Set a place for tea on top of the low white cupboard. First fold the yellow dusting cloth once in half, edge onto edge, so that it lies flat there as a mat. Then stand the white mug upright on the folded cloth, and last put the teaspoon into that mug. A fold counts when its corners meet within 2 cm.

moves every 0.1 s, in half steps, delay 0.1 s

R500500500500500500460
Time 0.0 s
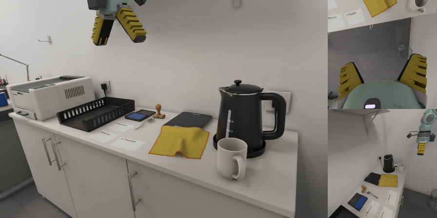C520 R473503369499600500584501446087e459452332

R504496512502496499460
R508490531505492497460e528492515
R515484558509486496460e550482526
R520478579513482493460e567472538
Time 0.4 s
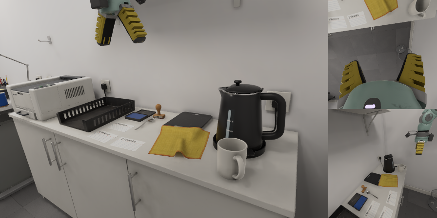C520 R475501375501600503587501451072e464451335

R520474594515478494460e570464550
R521472598515476494466e559466559
R521472595515476494500e540478560
R521474591515478494500e525488559
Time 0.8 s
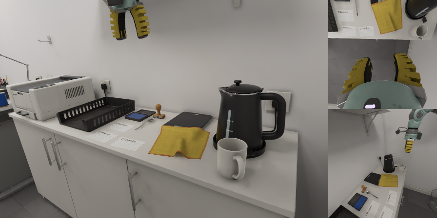C520 R479497392504599512593501464044e474446344

R516480574514480495500e516492547
R512484555511486495500
R506492530507492495500
R504496512
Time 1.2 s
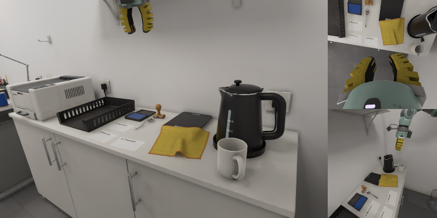C520 R482493406505598521597500475032e478443354

hold
hold
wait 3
R500504500
R500512500e500510500
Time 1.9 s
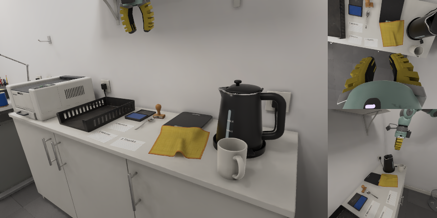C520 R482493407506597522597500476032e478443355

R499520498e500520500
R499526498e502528499
R500530500e501532502
R500538500e501538502
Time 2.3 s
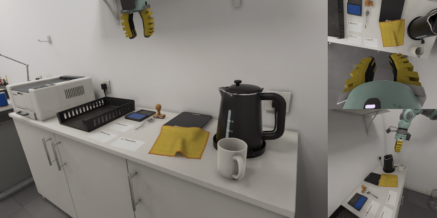C520 R482498407506597522597500476032e478449355

R500546500e500544500
R500552500e498550501
R500554500e498550501
R500550500e500548500
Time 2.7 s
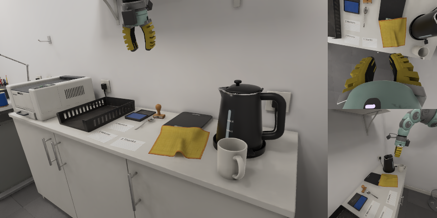C520 R482507407506597522597500476032e478456355

R500548500e500546500
R500544500e500544500
R500544500e500544500
R500544500e500544500
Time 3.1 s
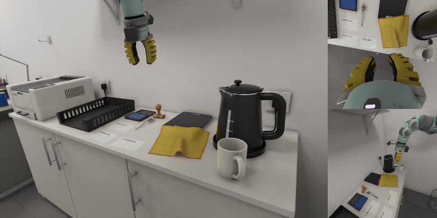C520 R482518407506597522597500476032e478468355

R500542500e500544500
R500542500e500544500
R500544500e500546500
R500548500e500546500
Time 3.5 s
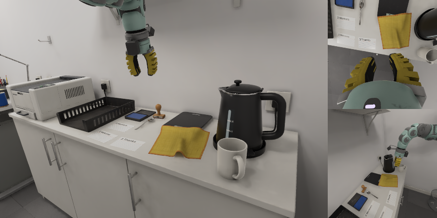C520 R482527407506597522597500476032e478477355

R500546500e500546500
R500546500e500546500
R500542500e500544500
R500542500e500542500
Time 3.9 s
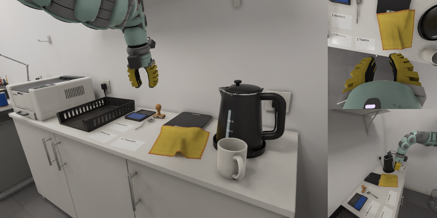C520 R482537407506597522597500476032e478487355

R500544500e500544500
R500544500e500544500
R500542500e500544500
R500542500e500544500
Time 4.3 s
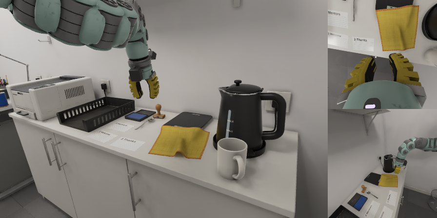C520 R482545407506597522597500476032e478494355

R500546500e500546500
R500548500e500546500
R500546500e500546500
R500546500e500544500
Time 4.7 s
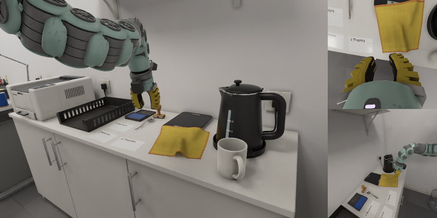C520 R482556407506597522597500476032e478505355

R500544500e500544500
R500542500e500544500
R500544500e500544500
R500542500e500542500
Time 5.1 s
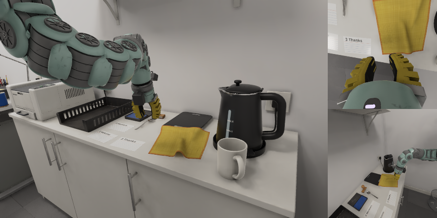C520 R482565407506597522597500476032e478514355

R500542500e500542500
R500542500e500542500
R500544500e500542500
R500542500e500542500
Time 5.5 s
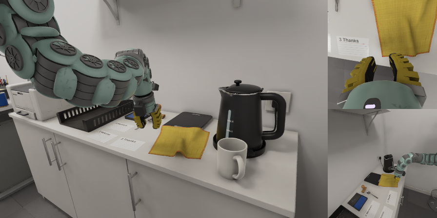C520 R482574407506597522597500476032e478523355

R500540500e500542500
R500536500e502540499
R500532500e503538500
R500524500e503530500
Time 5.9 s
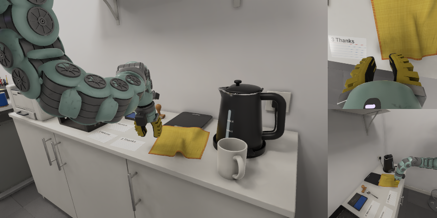C520 R482581407506597522597500476032e478532355

R500516500e501520502
hold
hold
R500502500
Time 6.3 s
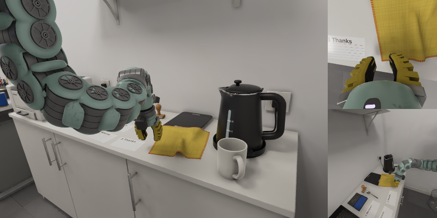C520 R482583407506597522597500476032e479534355

hold
hold
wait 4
R502504499
R503508500
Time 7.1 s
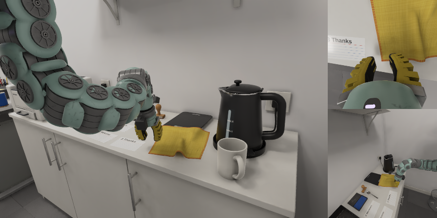C520 R482583407506597522597500476032e478534355

R503512500
R501512502
R500512500
R501512502500502500500
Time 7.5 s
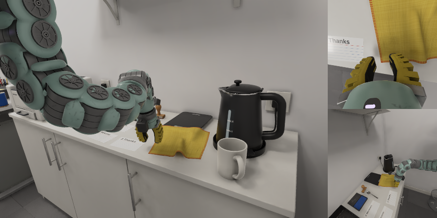C520 R482586407506597522597500476032e478535355

R503512500
R503510500
R503512500
R501512502
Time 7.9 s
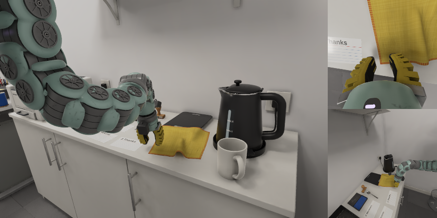C520 R483588407506597522597500475032e478536355

R500512500
R502512499501502502500
R503512498
R503512500
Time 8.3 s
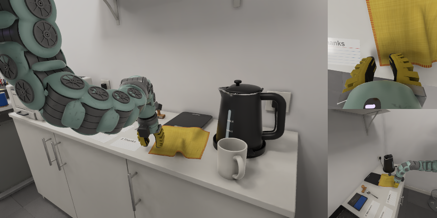C520 R483591407505597522597500474032e478537355

R501512502500500500500
R500512503
R500512500
R500512500
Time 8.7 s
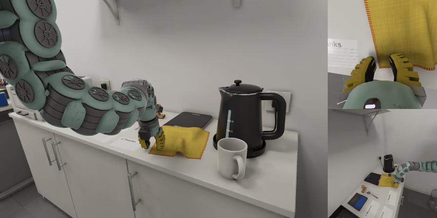C520 R484593407505597522597500474032e477538356

R500512500
R500512500
R500512500
R500500500
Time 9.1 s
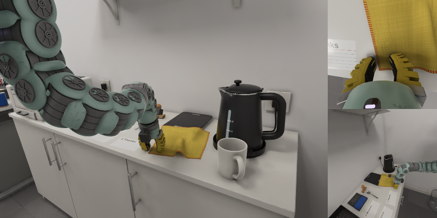C520 R484595408506597522597500474032e477539356

hold
hold
hold
hold
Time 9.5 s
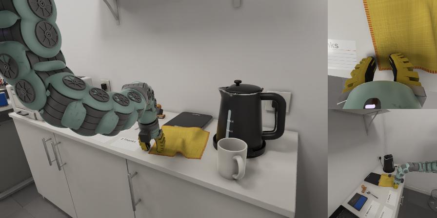C520 R484595408506597522597500474032e477539356

hold
hold
R499504498
R499506498
R499506498
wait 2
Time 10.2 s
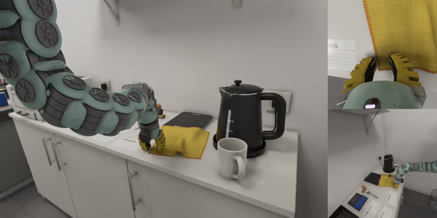C520 R484595408506597522597500474032e477539356

R499506498498500501467
hold
hold
hold
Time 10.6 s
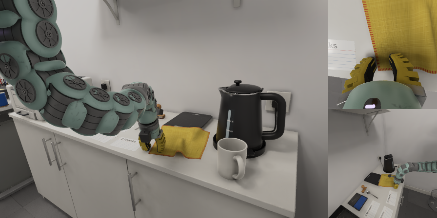C520 R484595408506598521597499474031e477539356

hold
hold
R494504499501500502500
hold
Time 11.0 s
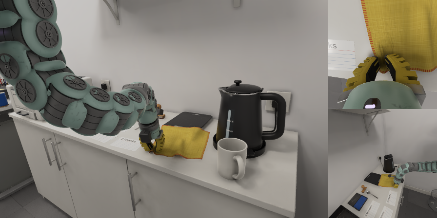C520 R484595407506598521597499474010e477539356

hold
hold
hold
hold
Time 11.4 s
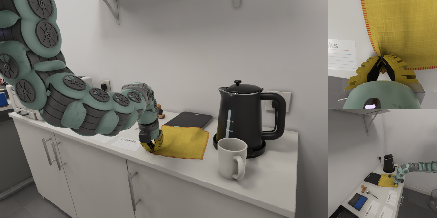C520 R484595408506597522597500474000e477539356

R492492499500502500500
R482480498500504500500
R474472499501506502500
R473470500501508502500
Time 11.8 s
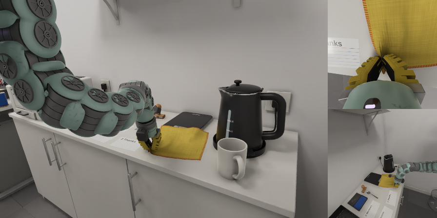C520 R481593407506598521596500472000e476539356

R468472500500510500500
R463476500500512500500
R458478500500514500500
R458480500498514501500e486496508
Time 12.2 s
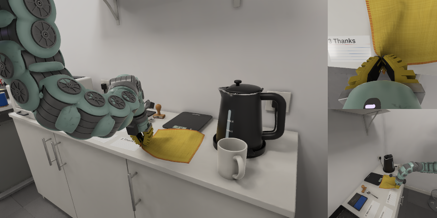C520 R474587407508597522594500465000e473538355

R462484502500512500500e495488511
R468488500500510500500e500486507
R480492500e499490506
hold
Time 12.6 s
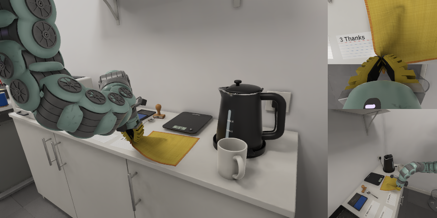C520 R466584407510597521591500457000e471536357

hold
hold
hold
R520488498502506506500e517490493
R541476493504512509500e533476481
